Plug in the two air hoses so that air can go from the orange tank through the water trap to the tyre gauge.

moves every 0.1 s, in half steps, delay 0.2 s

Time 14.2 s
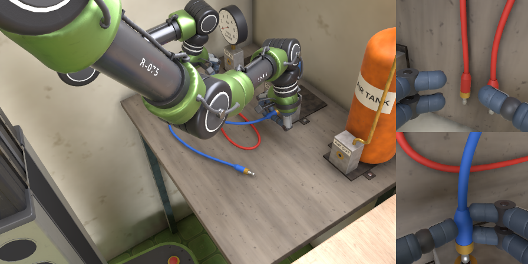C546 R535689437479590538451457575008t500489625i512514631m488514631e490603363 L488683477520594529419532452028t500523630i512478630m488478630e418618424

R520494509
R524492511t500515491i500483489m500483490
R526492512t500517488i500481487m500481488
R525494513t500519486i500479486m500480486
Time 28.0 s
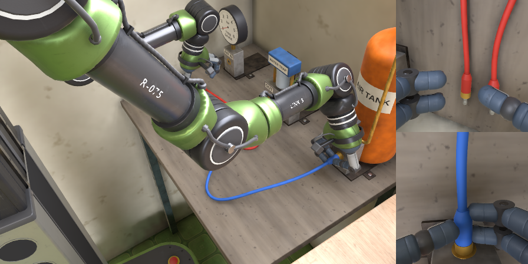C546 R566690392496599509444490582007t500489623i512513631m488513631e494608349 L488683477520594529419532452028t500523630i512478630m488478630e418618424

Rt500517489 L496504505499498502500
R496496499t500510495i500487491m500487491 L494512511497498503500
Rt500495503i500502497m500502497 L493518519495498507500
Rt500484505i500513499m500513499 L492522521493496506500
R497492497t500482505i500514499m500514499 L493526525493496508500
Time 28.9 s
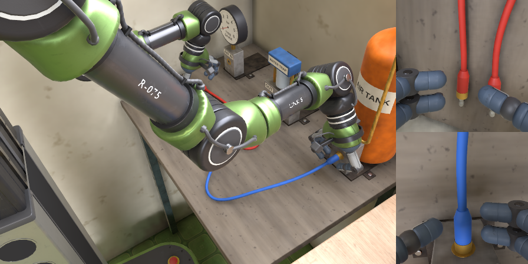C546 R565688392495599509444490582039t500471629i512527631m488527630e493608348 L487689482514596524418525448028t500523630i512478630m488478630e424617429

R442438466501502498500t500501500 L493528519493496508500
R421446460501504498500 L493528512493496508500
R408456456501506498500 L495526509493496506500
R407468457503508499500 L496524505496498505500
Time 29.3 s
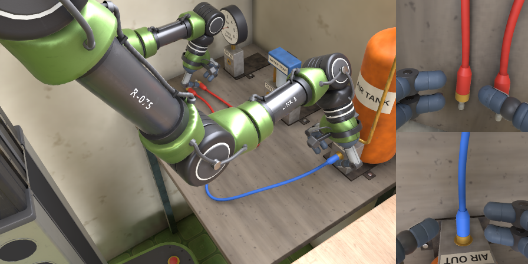C546 R559679388496599509445490583039t500471629i512527630m488527630e483613340 L486694487508598520419518445028t500523630i512478630m488478630e430616434

R412474461503508499500 L499520504
R425478466503506499500 L498518499499500502500
R436482470501504498500 L500514500497500501500
R451486478 L499514497
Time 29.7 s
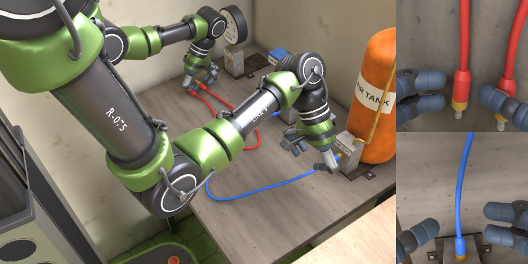C546 R544673381498599511448490585039t500471629i512527630m488527630e471617331 L485699488505598518419514443028t500523629i512478630m488478630e432615436

R464490482500502500500 L499514497499500502500
hold
L497510497500500500500t500503502
Lt500504502
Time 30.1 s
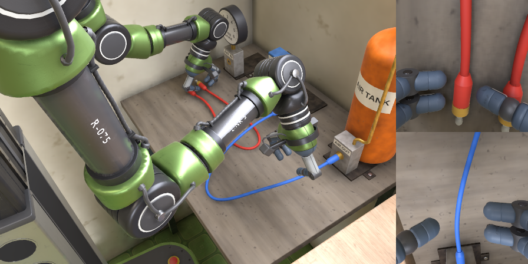C546 R536671377499599511449490586039t500471629i512527630m488527630e465618326 L485700488504599516419512443026t500521628i512478630m488478630e434615438

R498498499 Lt500504503
Lt500505503
hold
Lt500505503
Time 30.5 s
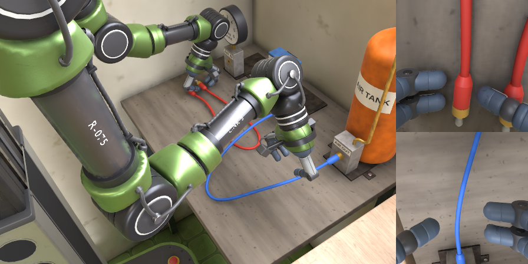C546 R536670377499599511449490586039t500471629i512527630m488527630e465618326 L486700488503599515418511443026t500521628i512478630m488478630e435615438

L495508496t500497502i500505500m500505500
Lt500497501
Lt500496501
Lt500497501i500505500m500505500
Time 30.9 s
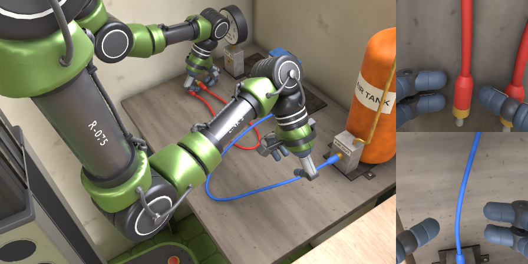C546 R536670377499599511449490586039t500471629i512527630m488527630e465618326 L485700488503599515418511443023t500520628i512480630m488480630e435615438

Lt500497501i500505500m500505500
Lt500497502i500505500m500505500
Lt500502502i500502500m500500501
R498500499 Lt500494496i500507496m500507496
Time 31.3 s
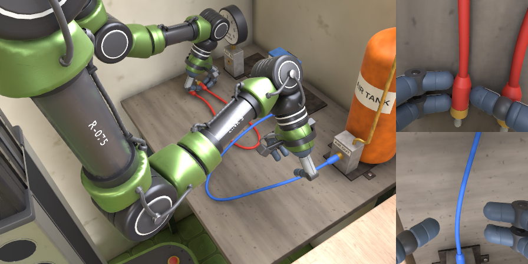C546 R536670377499599511449490586039t500471629i512527630m488527630e465618326 L485700488503599515419511443012t500514628i512485631m488485631e435615438

Lt500485488i500514491m500514491
Lt500479482i500519488m500520487
L498498499501502496500t500480485m500518489
L496490499499506496500t500482488i500519489m500519489
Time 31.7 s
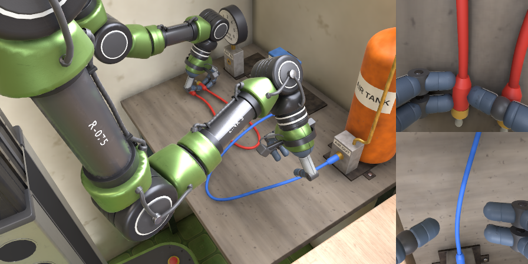C546 R536671377499599511449490586039t500471629i512527630m488527630e465618326 L485701488503599516419512443008t500512625i512487630m488487630e434615438

L496476499498514493500t500484490i500518489m500518489
L497464497497524490500t500487494i500516491m500516491
L501458492498532487500t500489495i500514492m500514492
L511458483497540484500
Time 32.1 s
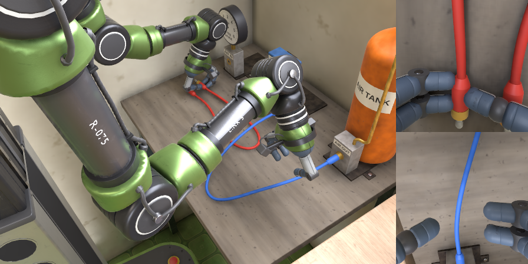C546 R536670377499599511449490586039t500471629i512527630m488527630e465618326 L485699488507599515416514447007t500510624i512487630m488487630e432616436

L519468471495544483500t500488493
L530480460495546483500t500485490i500516490m500515490
L537490452495546485500t500483489i500517489m500517489
L540494449495548485500t500482486i500519487m500519487
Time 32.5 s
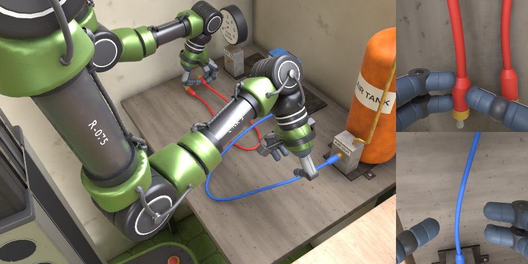C546 R536670377499599511449490586039t500471629i512527630m488527630e465618326 L487693485518598510408521467007t500511626i512487630m488487630e427617431

L541494447495548485500t500485489i500517489m500516489
L538494448495548485500t500488493i500514491m500514491
L540494449497548486500t500489495m500513492
L540494449497548486500t500489494
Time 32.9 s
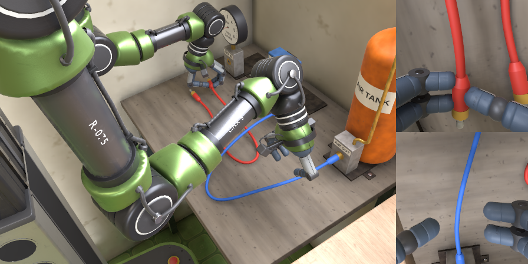C546 R536671377499599511449490586039t500471629i512527630m488527630e465618326 L495692476528596501404528492007t500511625i512487630m488487630e425617429

L540494449498548489500
L540494449498548489500
L540494449498550489500
L540494449498550489500
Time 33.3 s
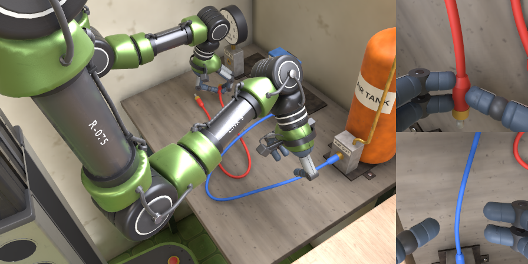C546 R536670377499599511449490586039t500471629i512527630m488527630e465618326 L502691467534594490408535518007t500511626i512487630m488487630e425618427

L540494449500550489500
L540494449499550491500
L540494449501550492500
L542494449501548492500
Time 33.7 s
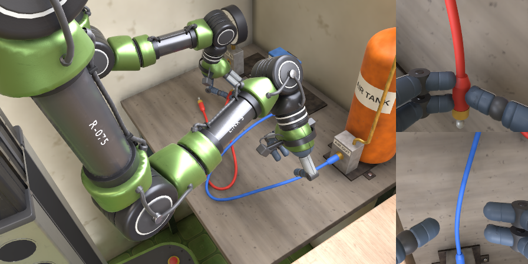C546 R536671377499599511449490586039t500471629i512527630m488527630e465618326 L509690459535592480419540543007t500511626i512487630m488487630e426617427

L541494451503548492500
L539494457502544494500
L534496470502540494500
L532498488502534494500
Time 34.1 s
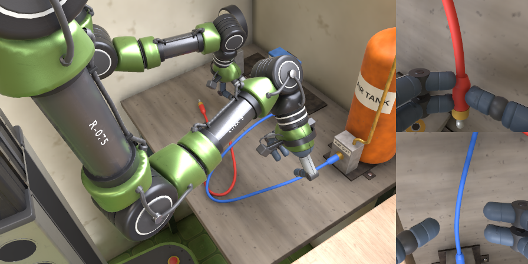C546 R536671377499599511449490586039t500471629i512527630m488527630e465618326 L516689450531590471437543564007t500511626i512487630m488487630e430617427

L527498501501528496500
L521496508501520496500
L512498507501512498500
hold
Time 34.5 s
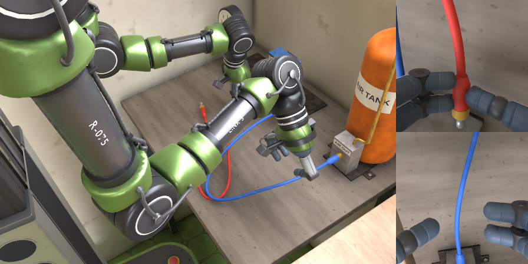C546 R536671377499599511449490586039t500471629i512527630m488527630e465618326 L521689448527590466451543576007t500511626i512487630m488487630e434616428

hold
hold
L504498501500504500500
L509496505500510500500
L514496509503512499500
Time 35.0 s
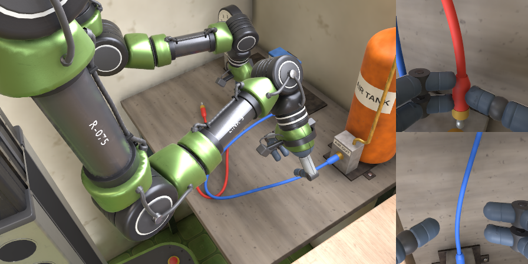C546 R536670377499599511449490586039t500471629i512527630m488527630e465618326 L523689449527590465455544578007t500511626i512487630m488487630e435616428

L516496510503512499500
L517496511
L516496510500504500500
L517496511
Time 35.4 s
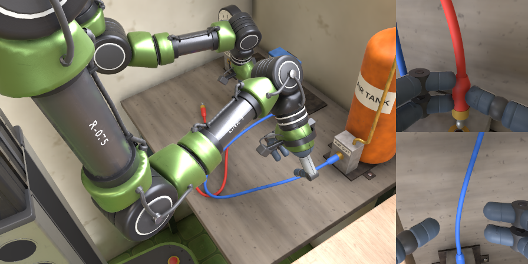C546 R536671377499599511449490586039t500471629i512527630m488527630e465618326 L525689450525590464460543581007t500511626i512487630m488487630e438615429

L517496511
L517496511
L519494511t500486492i500516489m500515490
L525494513t500484490i500518488m500517489
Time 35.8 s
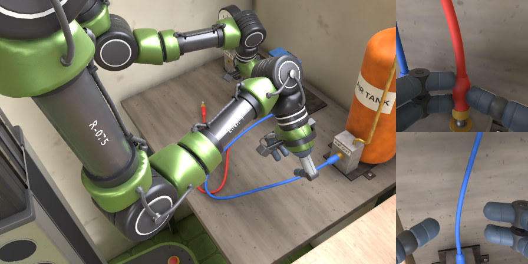C546 R536670377499599511449490586039t500471629i512527630m488527630e465618326 L528689452524590464460543581007t500511626i512487630m488487630e441614431

L527494514t500482488i500520486m500519487
L527494514
L530492517t500481484i500519488m500518488
L530490517t500481485
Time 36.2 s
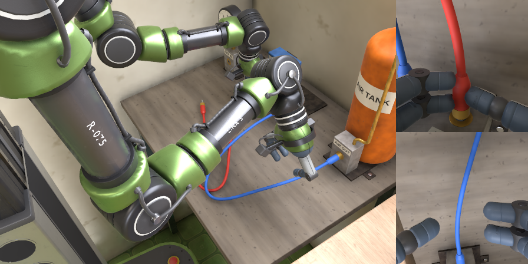C546 R535670377499599511449490586039t500471629i512527630m488527630e465618326 L529689453523590464460543581007t500511626i512487630m488487630e444613432

hold
hold
hold
hold
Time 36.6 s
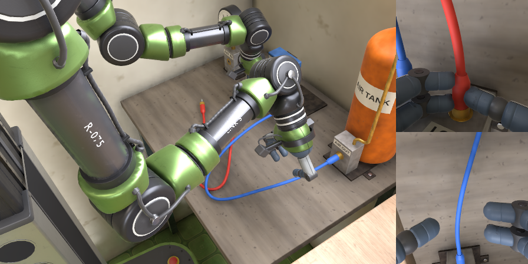C546 R535670377499599511449490586039t500471629i512527630m488527630e465618326 L531689454523590464460543581006t500510625i512486630m488487630e445612432

L514492507
L509494503
L502496501
L499496497
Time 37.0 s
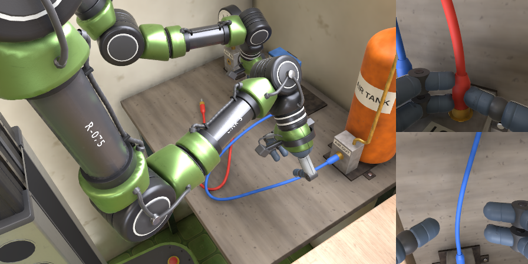C546 R535670377499599511449490586039t500471629i512527630m488527630e465618326 L531689454524590464460543581006t500510625i512486630m488487630e445613432

L495496496
L493498495
hold
hold
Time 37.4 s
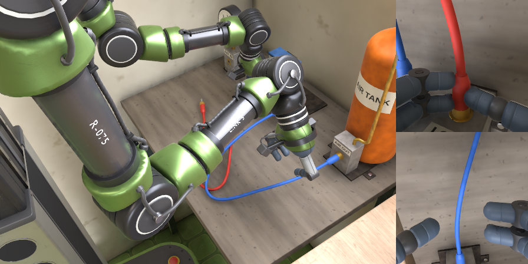C546 R536671377499599511449490586039t500471629i512527630m488527630e465618326 L530689453524590464461543581006t500510625i512487630m488487630e443613431

hold
L495498496t500490494i500510495m500510495
L497498497t500499500i500501500m500501500
Lt500502500i500499500m500499500
L496498499t500503500i500498500m500497500
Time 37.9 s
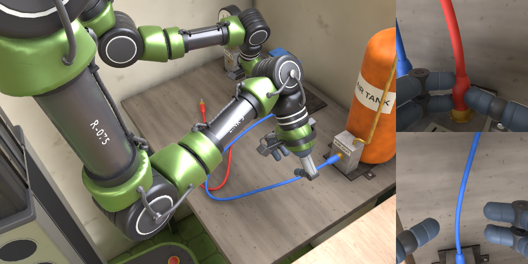C546 R536671377499599511449490586039t500471629i512527630m488527630e465618326 L530688453524590464461543581007t500511626i512486631m488487630e443613431

L494492500t500503499i500497499m500496499
L489484502t500508501i500492499m500491500
L479466505t500513502i500489499m500488500
L465452508500498500500t500512503
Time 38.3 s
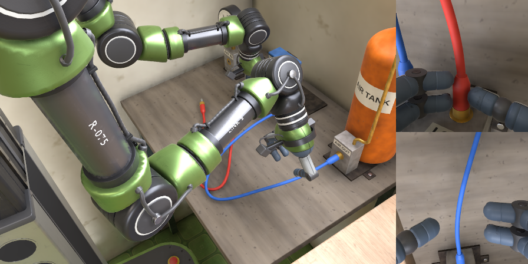C546 R536671377499599511449490586039t500471629i512527630m488527630e465618326 L530687453524590464461543581016t500516626i512482631m488483630e443613431

L452450510500486500500i500494500
L443458511497472501500
L443476511497462501500t500502501
L445490510497456501500
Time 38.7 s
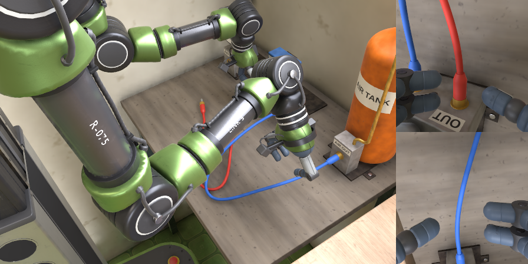C546 R536671377499599511449490586039t500471629i512527630m488527630e465618326 L523680455527590466455543578037t500527629i512473630m488473630e435616430

L449500507499454502500
L450502507499454502500
L450500507501454504500
L450500507501454504500
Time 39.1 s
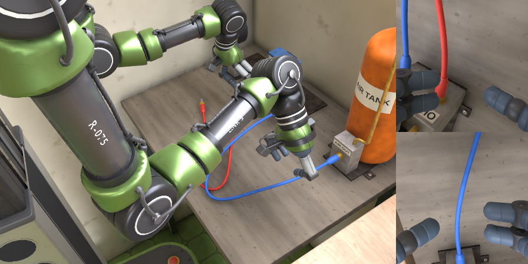C546 R536671377499599511449490586039t500471629i512527630m488527630e465618326 L514679457534590473436543564038t500528629i512473630m488473630e427617427

L449500505501454504500
L451502506503454503500
L451502506502454505500
L451502506504454506500
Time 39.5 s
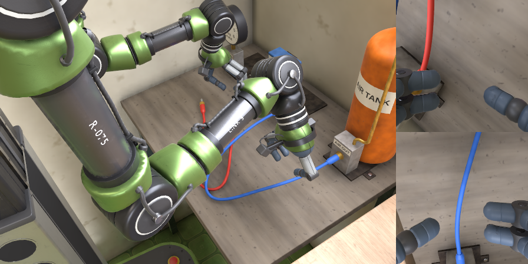C546 R536671377499599511449490586039t500471629i512527630m488527630e465618326 L506679458538591483421542544038t500528629i512473630m488473630e420618424

L451502506504454506500
L451502506506454507500
L451502506506454507500
L453502506506454507500
